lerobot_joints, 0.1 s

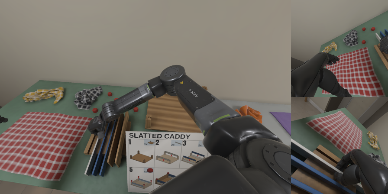R joints 84 14 -113 92 62 -31 33, 432 82 50, 0 0 -100, 47 89 0, 3, tips 15 37 124, 21 55 125, 4 56 125, -13 55 122, -28 52 109. L joints 76 82 -56 123 81 -76 31, 401 339 313, 0 0 -100, -98 17 0, 96, tips 15 12 123, 21 -106 124, 4 -106 125, -13 -107 122, -28 -104 102. Torso joints 394. Base. Head -25 45. Camera 66 -31 628, 64 -30 -71, -42 -91 0
{"right_j1.pos": 84.1, "right_j2.pos": 14.3, "right_j3.pos": -113.4, "right_j4.pos": 91.9, "right_j5.pos": 61.5, "right_j6.pos": -31.4, "right_j7.pos": 32.9, "right_grip.pos": 3, "right_thumb_x.pos": 15.1, "right_thumb_y.pos": 37.3, "right_thumb_z.pos": 123.8, "right_index_x.pos": 20.6, "right_index_y.pos": 55.4, "right_index_z.pos": 125.1, "right_middle_x.pos": 3.8, "right_middle_y.pos": 55.9, "right_middle_z.pos": 125.3, "right_ring_x.pos": -12.8, "right_ring_y.pos": 55.5, "right_ring_z.pos": 122.2, "right_little_x.pos": -27.8, "right_little_y.pos": 52.0, "right_little_z.pos": 109.3, "left_j1.pos": 76.3, "left_j2.pos": 82.2, "left_j3.pos": -55.8, "left_j4.pos": 123.0, "left_j5.pos": 80.6, "left_j6.pos": -76.2, "left_j7.pos": 31.0, "left_grip.pos": 100, "left_thumb_x.pos": 15.1, "left_thumb_y.pos": 12.0, "left_thumb_z.pos": 123.1, "left_index_x.pos": 21.1, "left_index_y.pos": -105.7, "left_index_z.pos": 124.2, "left_middle_x.pos": 4.0, "left_middle_y.pos": -106.2, "left_middle_z.pos": 125.3, "left_ring_x.pos": -12.5, "left_ring_y.pos": -106.9, "left_ring_z.pos": 121.6, "left_little_x.pos": -28.1, "left_little_y.pos": -104.4, "left_little_z.pos": 102.2, "t1.pos": 393.8, "forward.pos": 0.0, "left.pos": 0.0, "turn_left.pos": 0.0, "pan.pos": -25.1, "tilt.pos": 44.9}

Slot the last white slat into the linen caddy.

{"right_j1.pos": 85.1, "right_j2.pos": 14.7, "right_j3.pos": -113.0, "right_j4.pos": 93.0, "right_j5.pos": 62.1, "right_j6.pos": -32.3, "right_j7.pos": 33.2, "right_grip.pos": 0, "right_thumb_x.pos": 17.1, "right_thumb_y.pos": 52.4, "right_thumb_z.pos": 118.1, "right_index_x.pos": 20.2, "right_index_y.pos": 46.9, "right_index_z.pos": 121.9, "right_middle_x.pos": 4.1, "right_middle_y.pos": 51.7, "right_middle_z.pos": 123.5, "right_ring_x.pos": -12.1, "right_ring_y.pos": 51.2, "right_ring_z.pos": 120.8, "right_little_x.pos": -27.6, "right_little_y.pos": 52.6, "right_little_z.pos": 109.3, "left_j1.pos": 76.3, "left_j2.pos": 82.2, "left_j3.pos": -55.8, "left_j4.pos": 123.1, "left_j5.pos": 80.6, "left_j6.pos": -76.2, "left_j7.pos": 31.0, "left_grip.pos": 100, "left_thumb_x.pos": 15.1, "left_thumb_y.pos": 12.0, "left_thumb_z.pos": 123.1, "left_index_x.pos": 21.1, "left_index_y.pos": -105.7, "left_index_z.pos": 124.2, "left_middle_x.pos": 4.0, "left_middle_y.pos": -106.2, "left_middle_z.pos": 125.3, "left_ring_x.pos": -12.5, "left_ring_y.pos": -106.9, "left_ring_z.pos": 121.6, "left_little_x.pos": -28.1, "left_little_y.pos": -104.4, "left_little_z.pos": 102.2, "t1.pos": 393.8, "forward.pos": 0.0, "left.pos": 0.0, "turn_left.pos": 0.0, "pan.pos": -25.1, "tilt.pos": 45.0}
